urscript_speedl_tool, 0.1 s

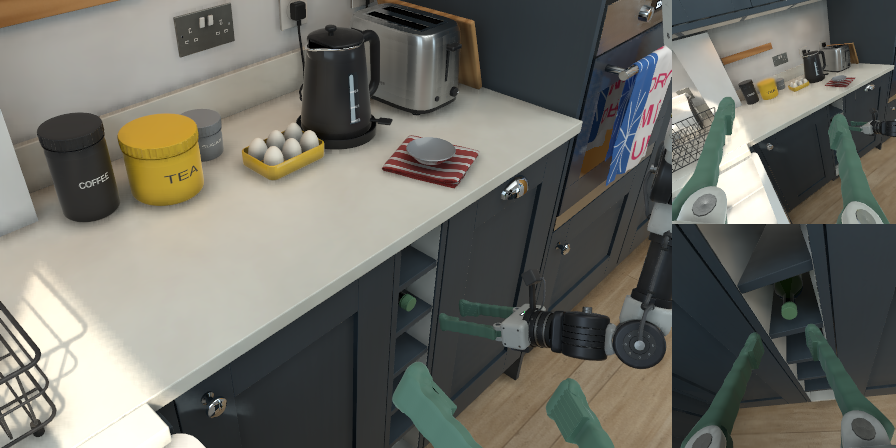R 228 866 910, -74 35 57, 65 18 73, 57. L 108 359 295, -31 7 95, 87 42 26, 124. Camera 943, 0 58 82, 100 1 0

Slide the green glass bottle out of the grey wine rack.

speedl(in_tool([0.015, 0.026, 0.086, -0.14, 0.05, 0.04]), a=5) # right
rq_move(138) # right
speedl(in_tool([0.000, 0.000, 0.000, 0.00, 0.00, 0.00]), a=5) # left
rq_move(0) # left
